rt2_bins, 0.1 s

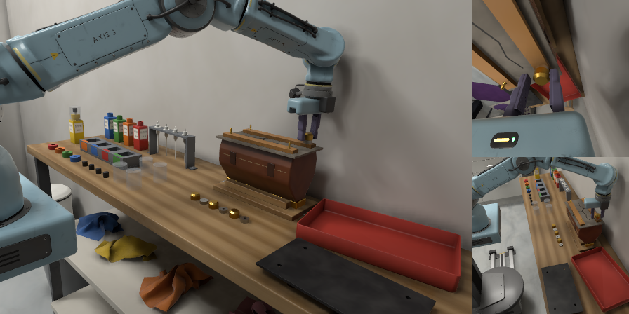R 689 -267 186, 0 1 -100, 98 -19 0, 33. Base. Camera -27 -654 350, 72 63 -28, 67 -74 5

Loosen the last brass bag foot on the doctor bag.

0 128 128 128 128 128 130 139 128 128 128
